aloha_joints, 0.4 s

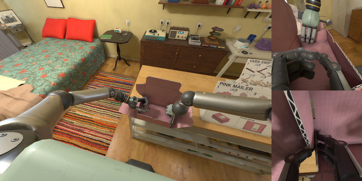R joints 81 31 -113 102 -56 -36 70, 556 -143 852, 41 -3 -91, 7 100 0, 1, tips 0 -11 145, 23 8 147, 0 8 146, -23 8 146. L joints 51 40 -85 74 -26 48 107, 516 35 892, -7 -97 -23, -96 13 -26, 0, tips 0 -1 145, 23 -11 108, 0 -12 108, -23 -11 108. Torso joints 808. Base. Head 15 49. Camera 127 20 1532, 63 17 -76, 26 -97 0
[0.887, 0.692, -1.485, 1.287, -0.448, 0.846, 1.870, 0.00, 0.000, -0.001, 0.145, 0.023, -0.011, 0.108, 0.000, -0.012, 0.108, -0.023, -0.011, 0.108, 1.418, 0.540, -1.970, 1.776, -0.976, -0.630, 1.215, 0.01, 0.000, -0.011, 0.145, 0.023, 0.008, 0.147, 0.000, 0.008, 0.146, -0.023, 0.008, 0.146, 0.808, 0.000, 0.000, 0.000, 0.261, 0.859]

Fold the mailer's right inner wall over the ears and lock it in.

[0.873, 0.683, -1.484, 1.266, -0.437, 0.868, 1.862, 0.00, 0.000, 0.001, 0.145, 0.023, -0.011, 0.108, 0.000, -0.011, 0.108, -0.023, -0.011, 0.108, 1.418, 0.539, -1.970, 1.774, -0.975, -0.627, 1.214, 0.13, 0.000, -0.019, 0.145, 0.023, 0.016, 0.146, 0.000, 0.016, 0.146, -0.023, 0.015, 0.146, 0.807, 0.000, 0.000, 0.000, 0.261, 0.859]
